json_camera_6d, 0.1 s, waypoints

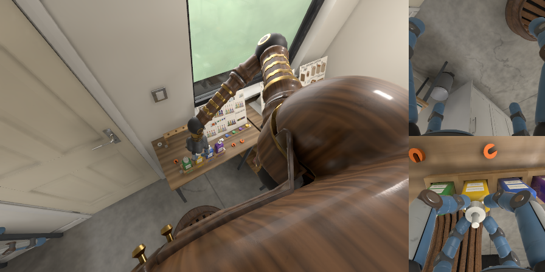R -41 111 878, 0 57 82, 95 27 -18, 37, tips 0 -29 179, 29 0 179, 0 28 179, -29 0 178. L -612 386 393, 0 57 82, 82 -47 33, 195, tips 0 110 179, 110 0 179, 0 -110 179, -110 0 179. Base. Head -35 55. Camera 1738, 0 -57 -82
{"right": {"position": [-0.041, 0.111, 0.878], "rotation": [0.322, -0.780, 0.537, 0.947, 0.267, -0.179], "gripper": 0.037, "thumb": [0.000, -0.029, 0.179], "index": [0.029, 0.000, 0.179], "middle": [0.000, 0.028, 0.179], "ring": [-0.029, 0.000, 0.178]}, "left": {"position": [-0.612, 0.386, 0.393], "rotation": [-0.571, -0.675, 0.468, 0.821, -0.469, 0.326], "gripper": 0.195, "thumb": [0.000, 0.110, 0.179], "index": [0.110, 0.000, 0.179], "middle": [0.000, -0.110, 0.179], "ring": [-0.110, 0.000, 0.179]}, "base": [0.000, 0.000, 0.000], "head": [-0.607, 0.963]}

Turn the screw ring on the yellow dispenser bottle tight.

{"right": {"position": [-0.041, 0.110, 0.878], "rotation": [-0.134, -0.817, 0.561, 0.991, -0.108, 0.080], "gripper": 0.037, "thumb": [0.000, -0.029, 0.179], "index": [0.028, 0.000, 0.179], "middle": [0.000, 0.029, 0.180], "ring": [-0.028, 0.000, 0.178]}, "left": {"position": [-0.613, 0.386, 0.393], "rotation": [-0.571, -0.675, 0.467, 0.821, -0.470, 0.325], "gripper": 0.195, "thumb": [0.000, 0.110, 0.179], "index": [0.110, 0.000, 0.179], "middle": [0.000, -0.110, 0.179], "ring": [-0.110, 0.000, 0.179]}, "base": [-0.001, 0.000, -0.001], "head": [-0.595, 0.964]}
